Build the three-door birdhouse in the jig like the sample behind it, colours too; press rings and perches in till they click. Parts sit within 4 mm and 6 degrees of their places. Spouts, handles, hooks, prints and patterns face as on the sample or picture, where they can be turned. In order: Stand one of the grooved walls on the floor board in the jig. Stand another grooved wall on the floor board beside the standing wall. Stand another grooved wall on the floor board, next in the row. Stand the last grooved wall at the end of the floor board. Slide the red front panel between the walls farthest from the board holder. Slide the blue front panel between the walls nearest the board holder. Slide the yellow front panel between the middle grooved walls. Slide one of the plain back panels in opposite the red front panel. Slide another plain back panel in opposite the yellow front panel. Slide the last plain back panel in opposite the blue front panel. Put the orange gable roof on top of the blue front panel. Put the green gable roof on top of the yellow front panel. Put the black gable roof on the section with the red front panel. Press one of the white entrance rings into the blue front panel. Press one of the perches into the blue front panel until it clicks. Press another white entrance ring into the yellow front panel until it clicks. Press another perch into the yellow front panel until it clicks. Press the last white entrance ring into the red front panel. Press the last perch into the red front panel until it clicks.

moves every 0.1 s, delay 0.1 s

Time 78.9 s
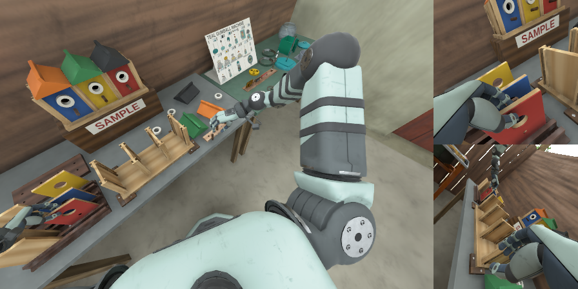C558 R502627347466594496407466485024t513521604i518558606m503558605r490558602e555540320 L360640265535589529566499424007t513467604i518448605m503448604r491468550e384539222

Lt502485495i500507498m500507497
Lt502483494m501507497
Lt501483493
Lt501483493i499507498
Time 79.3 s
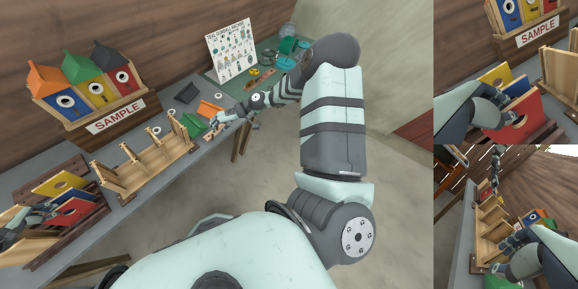C558 R502627347466594496407466485024t513521604i518558606m503558605r490558602e555540320 L360640265535589529565499424005t514466604i519448605m503449604r491468549e384539222

Li499508498
hold
hold
hold
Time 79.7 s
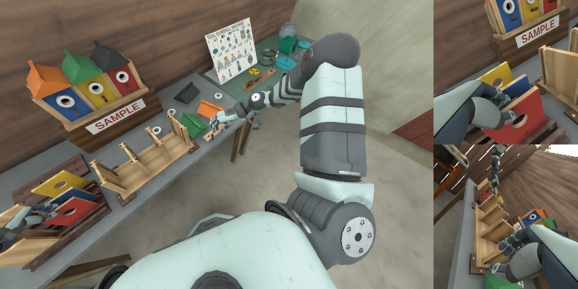C558 R502627347466594496407466485024t513521604i518558606m503558605r490558602e555540320 L360640265535589529565499424005t514466604i519448606m504449605r491468549e384539222

L501491499
L501481500
L503468501500501500500
L508460503499502498500
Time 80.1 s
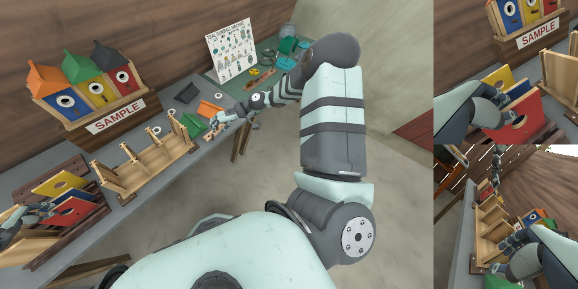C558 R502627347466594496407466485024t513521604i518558606m503558605r490558602e555540320 L360635265535589529565499424005t514466604i519448606m504449605r491468549e387533223

L519460509496504495500
L531465516494507492500
L539471522493509491500
L542475524493509491500
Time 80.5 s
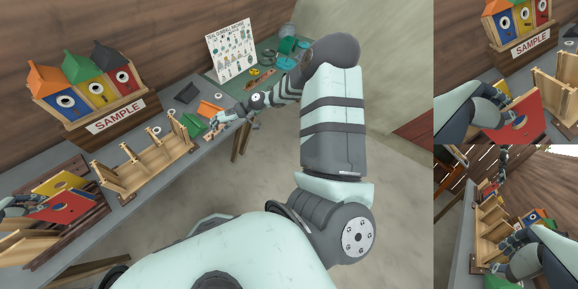C558 R502627347466594496407466485024t513521604i518558606m503558605r490558602e555540320 L369619270544587521559489420005t514466604i519448606m504449605r491468549e399520230

L542477525493508491500
L541477527494507492500
L539478530496506493500
L538479532497505495500
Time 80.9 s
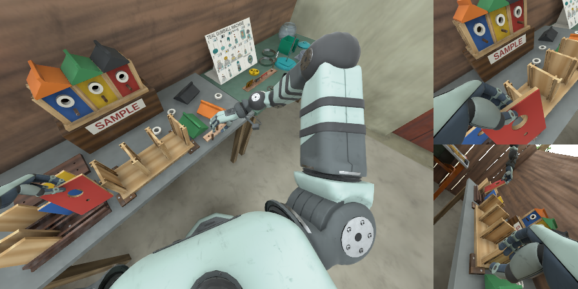C558 R502627347466594496407466485024t513521604i518558606m503558605r490558602e555540320 L387609281555583507548475416005t514466604i519448606m504449605r491468549e411512237

L535480535499504497500
L534481537
L533482539
L533484539
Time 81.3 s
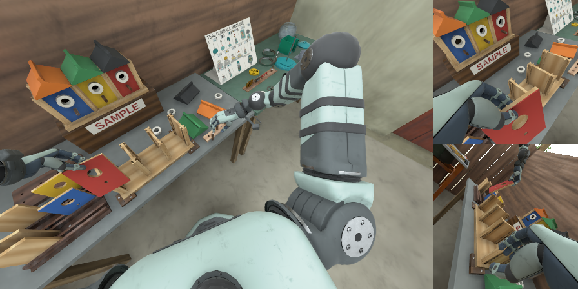C558 R502627347466594496407466485024t513521604i518558606m503558605r490558602e555539320 L402600296559581503543472414005t514466604i519448606m504449605r491468549e422509242

L532486541500499500500
L532489542500497500500
L531493543500496500500
L530496543500495500500
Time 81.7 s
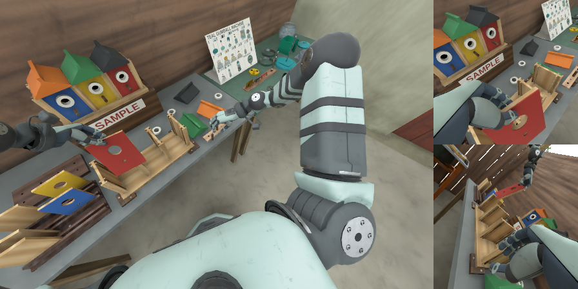C558 R502627347466594496407466485024t513521604i518558606m503558605r490558602e555539320 L415594314558581504546472416005t514466604i519448606m504449605r491468549e432508249

L530499544499494500500
L529501545499493501500
L529503545499492501500
L528504544499492501500
